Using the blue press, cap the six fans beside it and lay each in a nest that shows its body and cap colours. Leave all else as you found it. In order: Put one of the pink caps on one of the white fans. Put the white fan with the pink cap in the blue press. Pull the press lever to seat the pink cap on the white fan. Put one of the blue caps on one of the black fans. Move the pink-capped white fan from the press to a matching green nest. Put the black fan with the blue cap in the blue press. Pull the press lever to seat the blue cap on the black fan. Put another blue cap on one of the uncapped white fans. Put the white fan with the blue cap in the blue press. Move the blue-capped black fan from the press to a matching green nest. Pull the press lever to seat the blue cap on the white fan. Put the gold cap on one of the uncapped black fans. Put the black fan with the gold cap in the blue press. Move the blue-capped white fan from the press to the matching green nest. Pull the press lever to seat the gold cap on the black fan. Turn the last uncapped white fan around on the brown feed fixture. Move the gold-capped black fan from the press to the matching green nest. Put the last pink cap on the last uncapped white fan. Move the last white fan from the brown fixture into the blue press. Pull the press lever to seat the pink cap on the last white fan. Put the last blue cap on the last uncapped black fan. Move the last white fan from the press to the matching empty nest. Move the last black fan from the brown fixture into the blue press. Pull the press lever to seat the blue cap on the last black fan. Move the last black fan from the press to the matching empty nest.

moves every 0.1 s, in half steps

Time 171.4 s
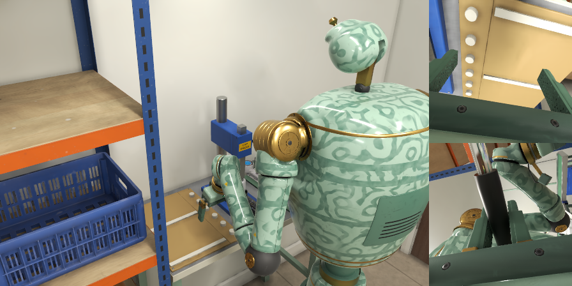C528 R556663531421474445480596482021e667688537 L502708518485597521418500442109e533686447

R498504503500500500500
hold
hold
R498492503495500496500
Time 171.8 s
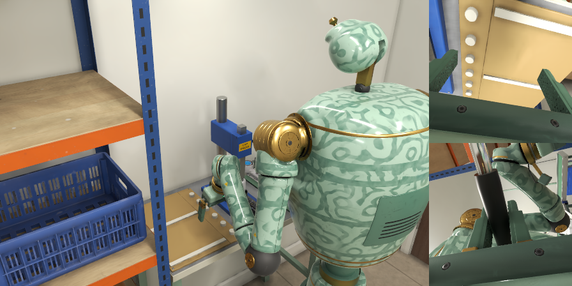C528 R556663531421474445480596482021e667688537 L502708518485597521418500442109e533686447

R496478505490500493500
R494458508482500487500e504492532
R492442511476500482500
R488432516471498479500
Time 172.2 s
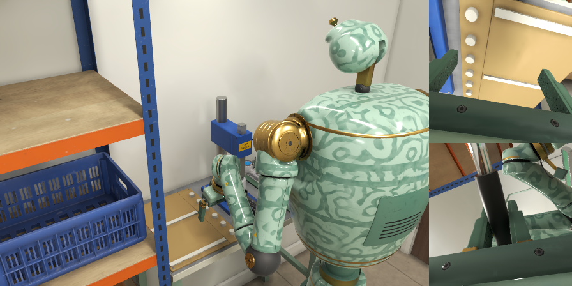C528 R555653532418475449490595469021e668686542 L502708518485597521418500442109e533687447

R486428519468498479500
R483430523468500479500
R481432526468500479500
R478432531468500479500
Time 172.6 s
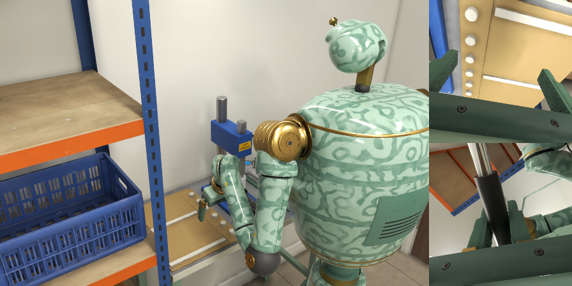C528 R551639537414477454504586449021e665681557 L502708518485597521418500442109e533687447

R475436534468500479500
R473440537469500478500
R472442539469498478500
R470444545468498479500
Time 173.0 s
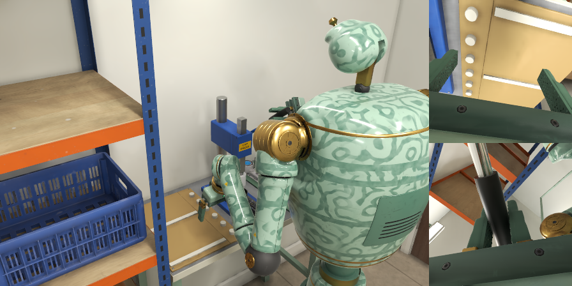C528 R545626545411481458517571432021e660670574 L502708518485597521418500442109e533687447

R469448546468500479500
R466452550468502479500
R462456552468500479500
R461460553469500478500
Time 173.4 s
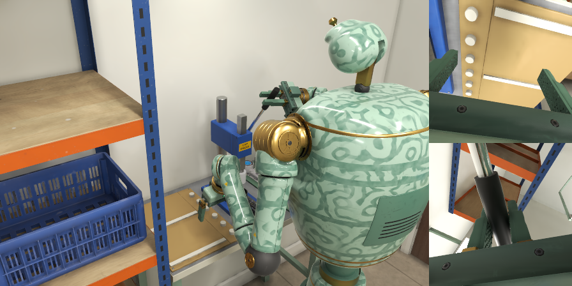C528 R538616556409486462527550418021e653659583 L502708518485597521418500442109e533687447

R460466555469500478500
R460470558468502479500
R459474559468502479500
R458480561468500479500
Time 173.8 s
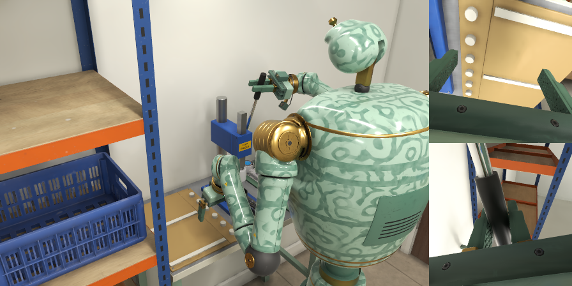C528 R530611568407493464533526409021e646649589 L502708518485597521418500442109e533687447

R455484561469500478500
R454490563469502478500
R455494561468502479500
R455500561468502479500
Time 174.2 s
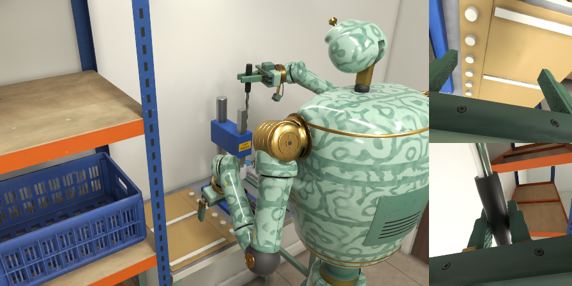C528 R520609581406500465535500406021e638641592 L502708518485597521418500442109e533687447

R455504561471502479500
R459508556473500480500
R465508548476500482500
R473508537482502487500
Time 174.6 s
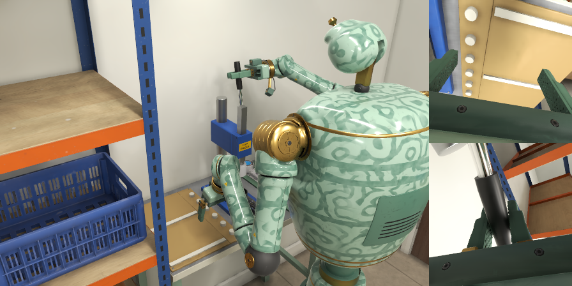C528 R512612592407506464534477409021e629635592 L502709518485597521418500442109e533687447

R482504524489502492534
R492500511494502495500
hold
hold
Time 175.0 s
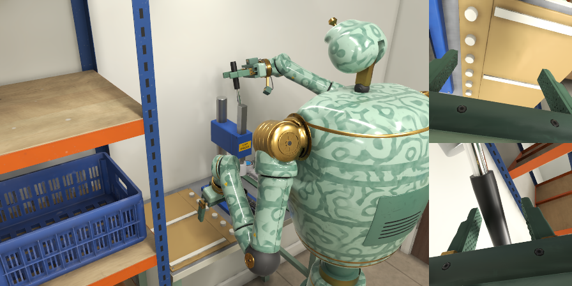C528 R511612594407508465532472409055e626633591 L502708518485597521418500442109e533687447

R502498501
R514498508
R533498512
R561504518498500499500
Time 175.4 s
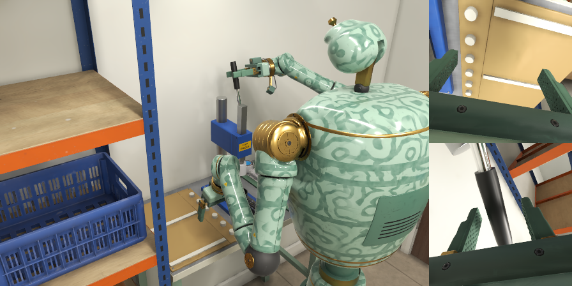C528 R515612596407508465532472409055e629634592 L501709518485597521418500442109e533687447

R580514516499504494500
R574540497499510484500
R557564473496518475500
R545578459495520469500e587474514
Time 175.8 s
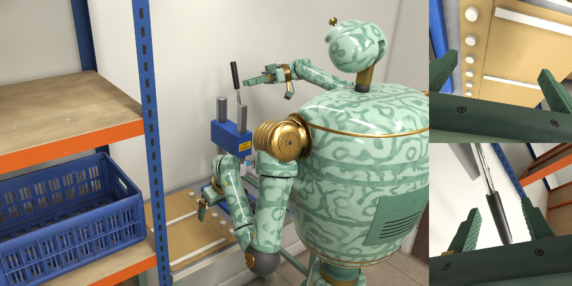C528 R530622594405519474518467407055e647635595 L502708518485597521418500442109e533687447

R543582455495520469500e576462511
R545584456496522468500e560466507
R546584454496522468500
R544586453496520468500
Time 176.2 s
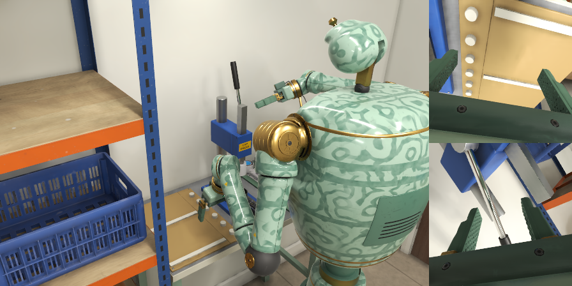C528 R539640585409540488496463407055e660629596 L502708518485597521418500442109e533687447

R544584453496520468500
R542584456498522469500
R539582457497524470500
R532584456495524469500
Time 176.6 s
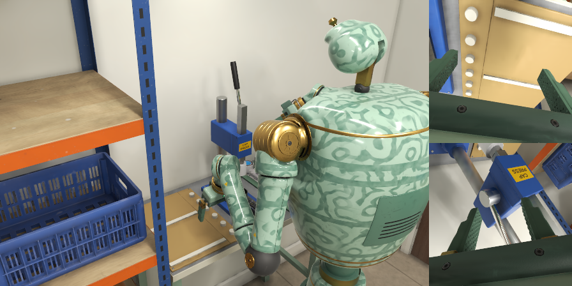C528 R548658575419559502472465411055e662632596 L502708518485597521418500442109e533687447

R525584456496522468497
R516584457496522468500
R510584460495522469500
R501582461495522469500
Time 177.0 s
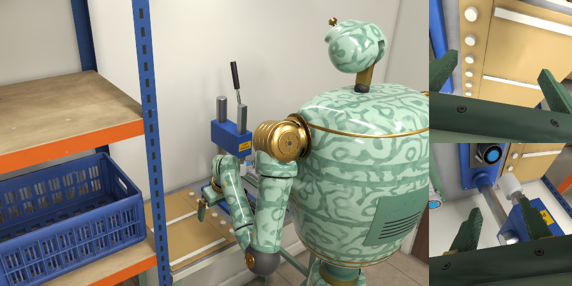C528 R551676566436576511451471418052e652637595 L502708518485597521418500442109e533687447

R493582462496522468500
R484582464496522468500
R477582463496522468500
R470582463496522468500
